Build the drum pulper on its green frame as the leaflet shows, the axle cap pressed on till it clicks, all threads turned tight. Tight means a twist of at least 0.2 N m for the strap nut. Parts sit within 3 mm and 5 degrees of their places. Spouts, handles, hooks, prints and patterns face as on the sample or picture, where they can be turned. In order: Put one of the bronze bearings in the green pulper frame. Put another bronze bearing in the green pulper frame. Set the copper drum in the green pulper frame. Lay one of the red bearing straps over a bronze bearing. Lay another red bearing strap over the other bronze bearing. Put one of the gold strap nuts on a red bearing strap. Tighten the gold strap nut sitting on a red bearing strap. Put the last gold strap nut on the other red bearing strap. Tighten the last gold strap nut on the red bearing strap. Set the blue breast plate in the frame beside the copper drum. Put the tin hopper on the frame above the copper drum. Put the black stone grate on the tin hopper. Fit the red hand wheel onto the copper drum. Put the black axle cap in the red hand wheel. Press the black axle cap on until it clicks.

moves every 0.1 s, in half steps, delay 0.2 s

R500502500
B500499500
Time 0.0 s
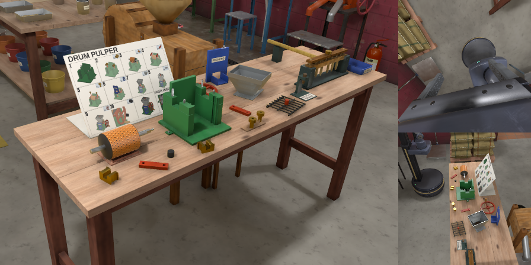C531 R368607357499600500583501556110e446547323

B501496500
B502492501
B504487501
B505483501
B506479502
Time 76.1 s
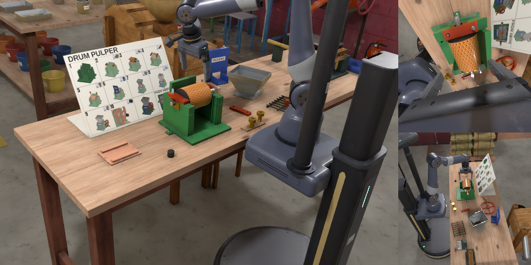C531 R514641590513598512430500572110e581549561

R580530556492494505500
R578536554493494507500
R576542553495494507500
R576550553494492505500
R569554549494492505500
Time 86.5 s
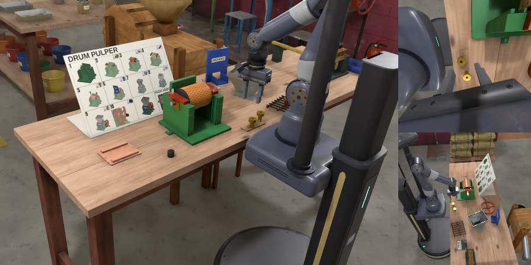C531 R564666588500600500418500557048e609547550

R502530500
hold
hold
R500502500
hold
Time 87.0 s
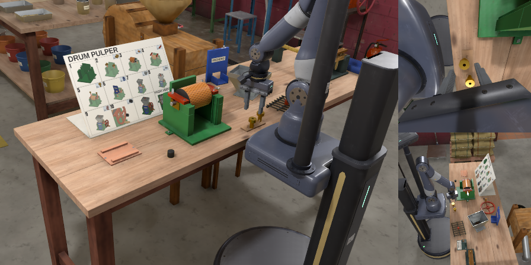C531 R566675587500600500417500555048e602546556

hold
hold
R502518502
R504534504
R504540502
R502538500
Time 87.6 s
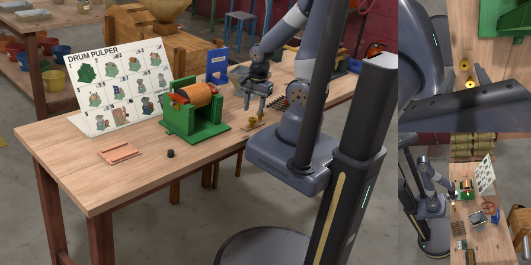C531 R566677587500600500417500555048e600546558

R500530500
R500520500
R502510500
hold
hold
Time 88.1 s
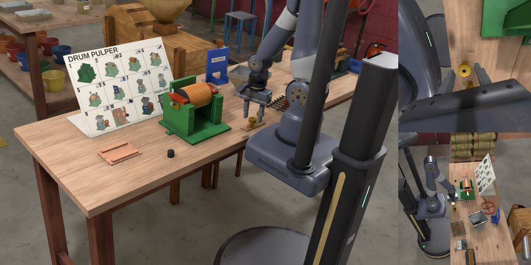C531 R567684587500600500417500555048e591548566

R500502500500500500460
R500502500500500500460
R500502500500500500460
R500502500500500500462
hold
hold
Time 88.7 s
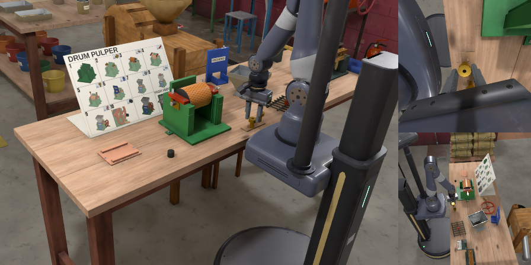C531 R567685587500600500417500555030e591548566

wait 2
R500488502
R500474502
R502458500
R498446500
R490430499500498500500
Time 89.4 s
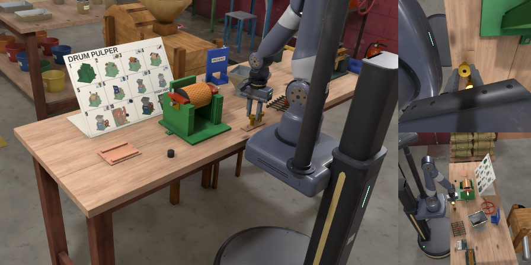C531 R567681588500600500417500555027e594547563

R478418498500494500500
R462412500500486500500
R446412499500480500500
R434418499500476500500
R423422498500472500500
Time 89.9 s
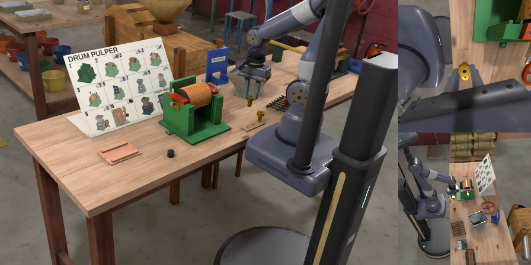C531 R560659587500600500413500549027e612547548

R417430498498470500500
R413440497498470500500
R405446498500470500500
R401454498500470500500
R399464498500470502500
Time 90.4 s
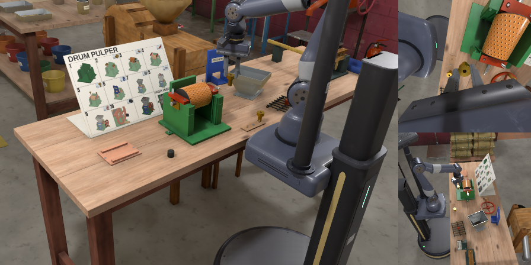C531 R538639586500600500403500524027e609547552

R395472497500470502500
R395484497498470502500
R393496497498470500500
R393512497500474500500
R401528498500478502500
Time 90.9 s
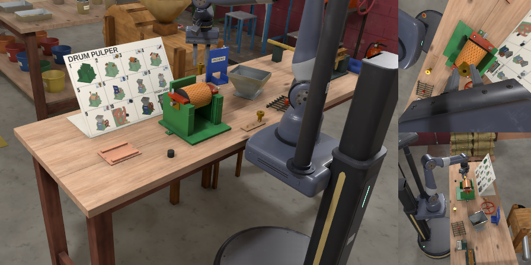C531 R510631585500600500400500495027e590547560

R423544498500484502500
R448554499500492502500
R476546500
R494532501
R502516500
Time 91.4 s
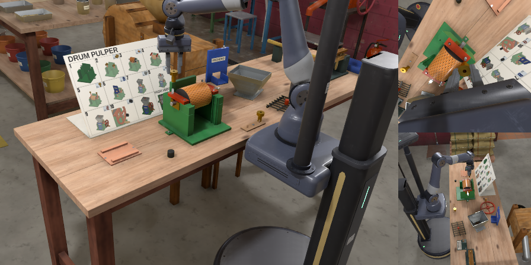C531 R489642584500600500402500480027e566555565

hold
hold
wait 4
R502506500
R502510498
R502514498
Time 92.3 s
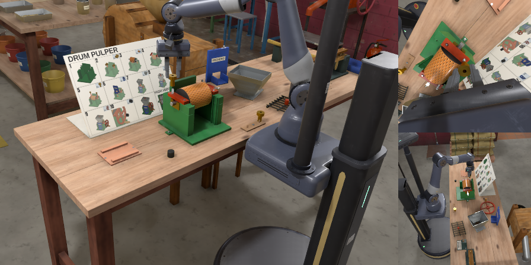C531 R489644584500600500402500481027e566555565

R504516498500498500500
R502516500
R500514500500500500500
R500512500
R502512500
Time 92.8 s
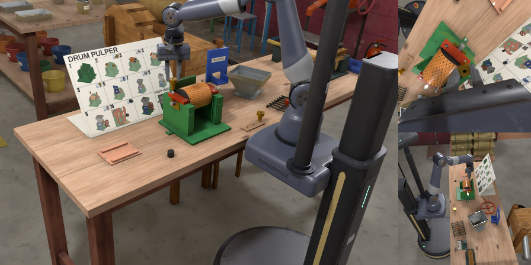C531 R489648583500600500402500480027e564556565

R502510500
R502506500
R500502500
hold
hold
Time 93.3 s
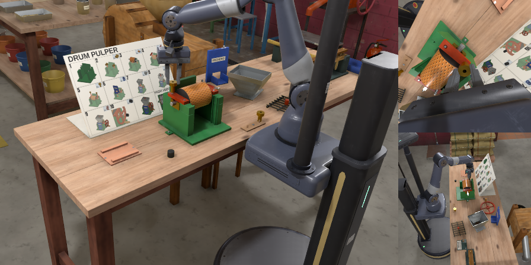C531 R489650583500600500402500480027e564556565

R500502500500546500500
R500502500500590500500
R500502500500608500500
R500502500502608500500
R500502502502610500500
R500502502502612500500
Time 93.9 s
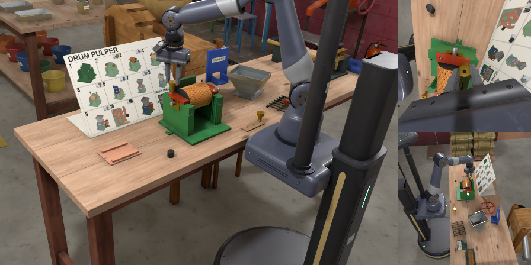C531 R489650583500600500413500550027e564556565

R500502502502610502500
R500502502502608502500
R498502502502610500500
R498502502504610500500
R498502502504608500500
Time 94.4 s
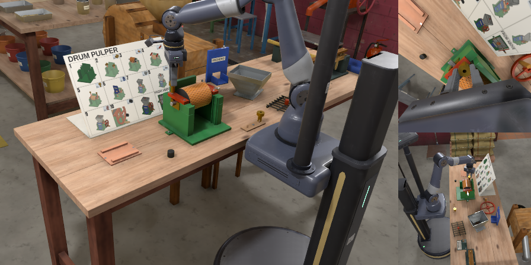C531 R489650583500600499488501599027e564556565

R498502502504610500500
R500502502504608500500
R500502502504608500500
R500502502504610498500
R500502502504610498500
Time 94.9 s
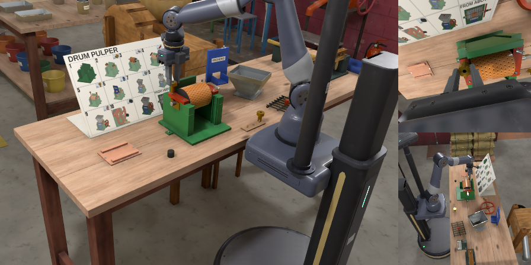C531 R489650583499600499584501554027e564556565

R500502502502610498500
R500502502502608498500
R500502502502610498500
R500502502500608498500
R500502502500608500500
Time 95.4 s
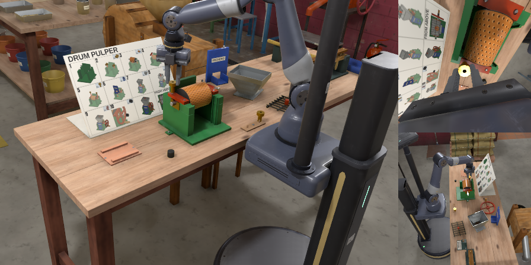C531 R489650583500600500590500456027e564556565

R500502502500610500500
R500502502500610500500
R500502502502604500500
R500502502502564500500
R500502502500522500500
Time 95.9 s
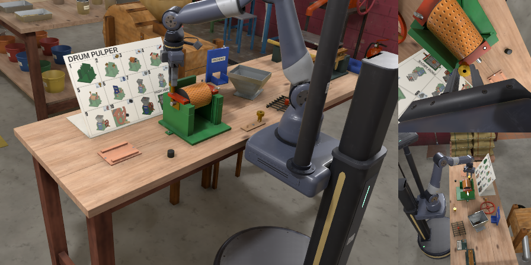C531 R489650583500600500521500402027e564556565

hold
hold
R500502502500500500512
hold
hold
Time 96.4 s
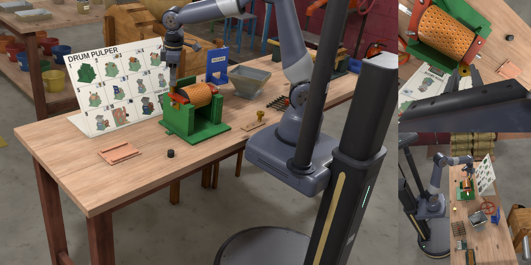C531 R489650583500600500502500400029e564556565

hold
R502502500500492500500
R502502500500454500500
R502502500500412500500
R500500500500394500500
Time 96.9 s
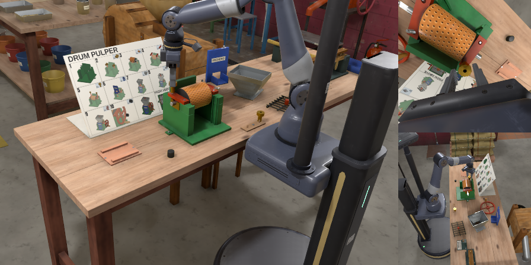C531 R489650583500600500508500400039e564556565

R500500500500390500500
R502502500500390500500
R502502500498390500500
R500502500498390498500
R500502502500388498500
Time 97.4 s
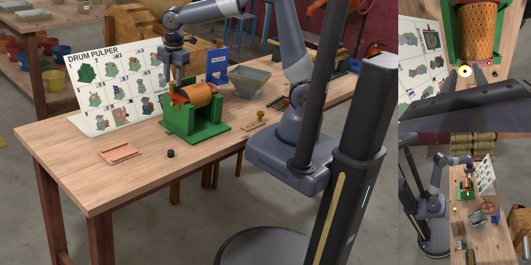C531 R489650583500600500592500461039e564556565

R502502500500390500500
R502502500498390500500
R502502500498392500500
R500502500498390500500
R500500500500388500500
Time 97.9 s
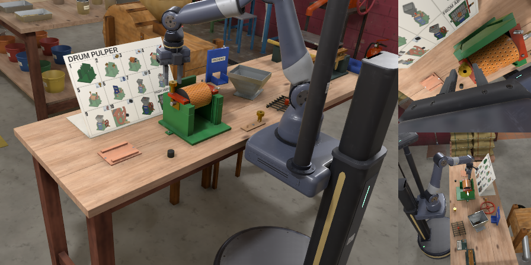C531 R489650583500600500587500550039e564556565

R500500502500392500500
R502502500500388500500
R502502500500390500500
R502502500498392498500
R500502500498390498500
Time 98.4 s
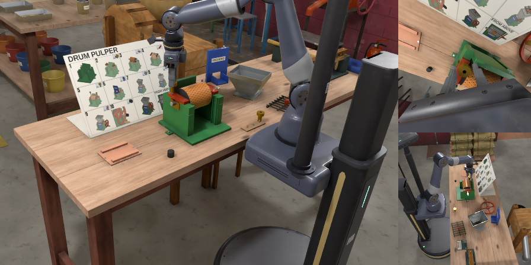C531 R489650583500600500491500600039e564556565

R500502502500388500500
R502500500500390500500
R502500500498388500500
R502502500498392500500
R502502502500390500500
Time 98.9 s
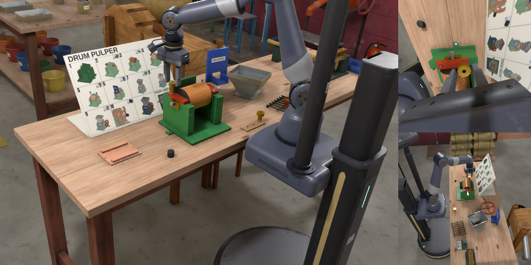C531 R489650583500600500415500553039e564556565

R500502500500390500500
R500502500498388500500
R502502500498390500500
R502502500500392500500
R502502500500400500500
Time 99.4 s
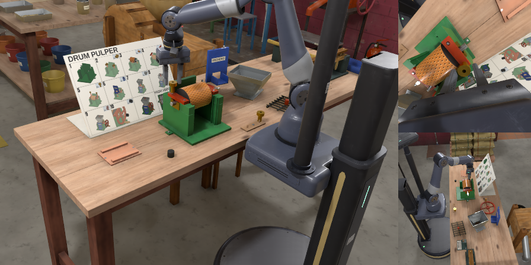C531 R489650583500600500411500454039e564556565

R500502500500434500500
hold
hold
R502500502500500500461
hold
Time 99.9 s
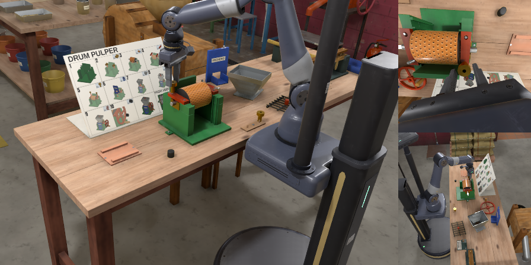C531 R489650583500600500452500412039e564556565

hold
hold
R502502500500508500500
R502502500500546500500
R502502500500588500500
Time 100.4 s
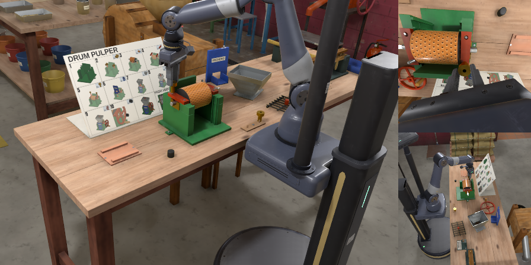C531 R489650583500600500451500413029e564556565

R502502500500604500500
R500502500502608500500
R500502500502610500500
R500502500502608500500
R500502500502612500500
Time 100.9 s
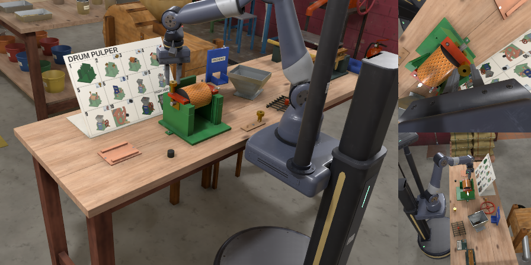C531 R489650583500600499401500487029e564556565

R500502500502610500500
R500502500502612500500
R498502500502610500500
R498502500502610500500
R498502500502610500500
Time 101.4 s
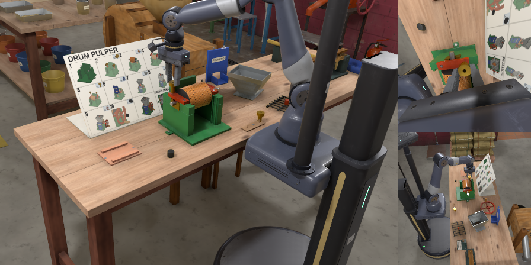C531 R490650583500600499431501572029e564556565

R498502500502610500500
R498502500502610500500
R498502502502610500500
R498502502504608500500
R498502502504610500500
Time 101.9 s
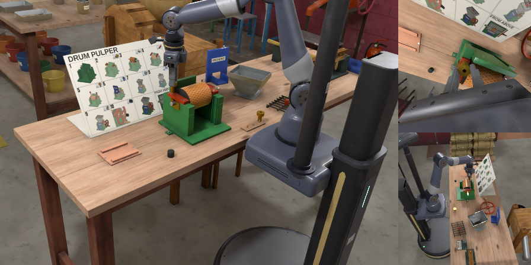C531 R490650583500600499526501597029e564556565

R498502502504610500500
R498502502504610500500
R498502504504610498500
R498502504504608498500
R498502504504612498500
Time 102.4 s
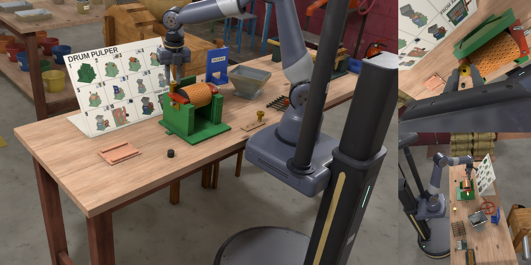C531 R489650583499600498598501518029e564556565

R500502504504610498500
R500502504504610496500
R500502504502608496500
R500502502502610498500
R500502502502612498500
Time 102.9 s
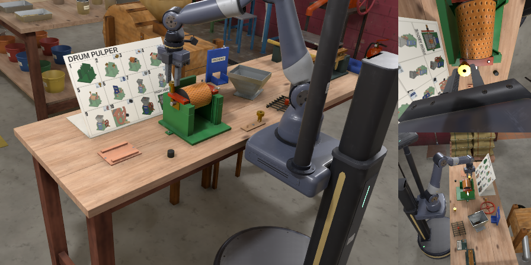C531 R489650583499600500566500425029e564556565

R502502502500602498500
R502502502500564500500
hold
R502502502500504498500
hold
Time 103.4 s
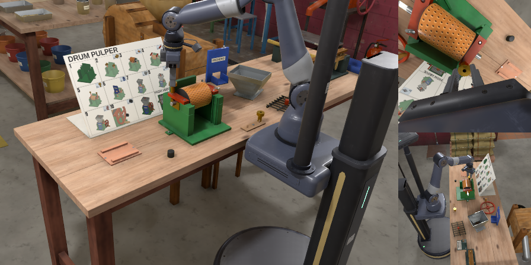C531 R489650583500600500502500400029e564556565

hold
R502502502500500500510
hold
hold
hold
R500502500500492500500
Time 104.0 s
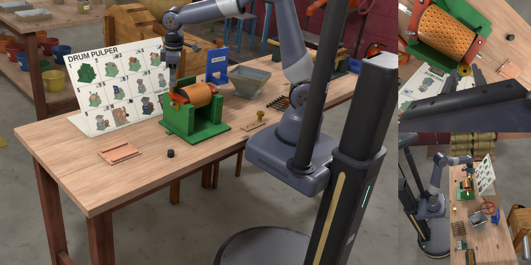C531 R489650583500600500501500400039e564556565

R500502500500454500500
R500502500500414500500
R502500500498396500500
R502500500498394498500
R502502500500394500500
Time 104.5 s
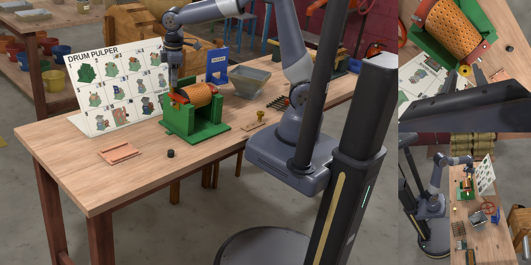C531 R489650583500600500534500406039e564556565

R500502500500392500500
R502502500498394500500
R500502500498392500500
R502502500500390500500
R500502500500394500500
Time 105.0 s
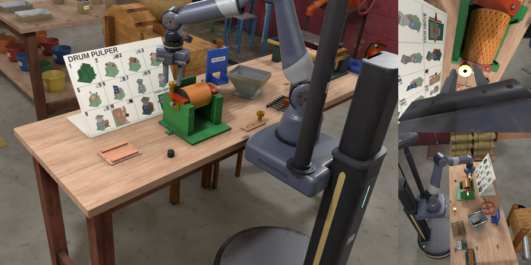C531 R489650583500600500599500488039e564556565

R502502500500392498500
R502500502498392498500
R500500502498392500500
R500502502498392500500
R502502500500392500500
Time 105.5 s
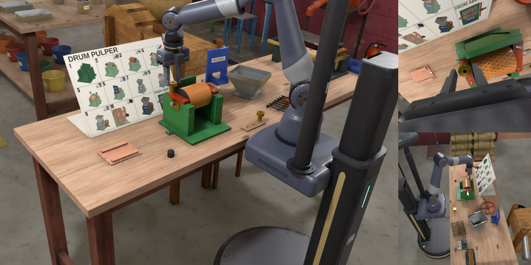C531 R489650583500600500563500577039e564556565

R502502500500392500500
R502502500500394500500
R500502500498392500500
R500502500498392500500
R502502500500392500500
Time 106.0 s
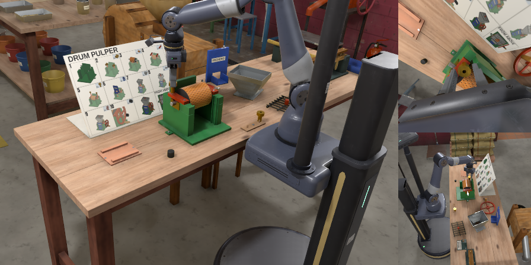C531 R489650583500600500469500595039e564556565

R502502500500392500500
R500500500500392500500
R500500500500390500500
R502502500500392500500
R502502500498392500500
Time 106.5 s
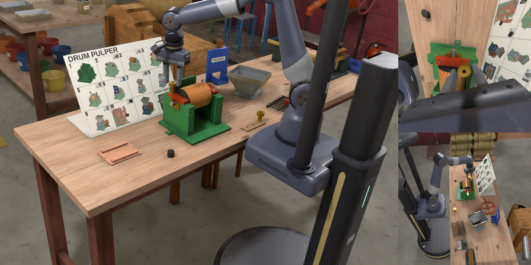C531 R489650583500600500403500524039e564556565

R502502502498400498500
R500502502500438500500
R500502500
hold
R502500500500500500461
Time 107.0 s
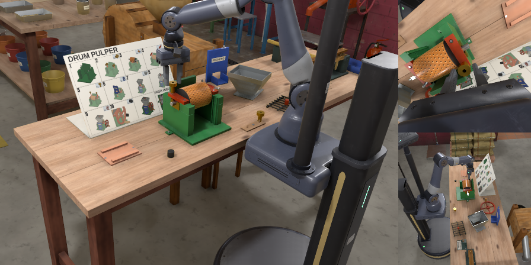C531 R489650584500600500414500449039e564556565

hold
hold
R500502500
R500502500500508500500
R500502500500546500500
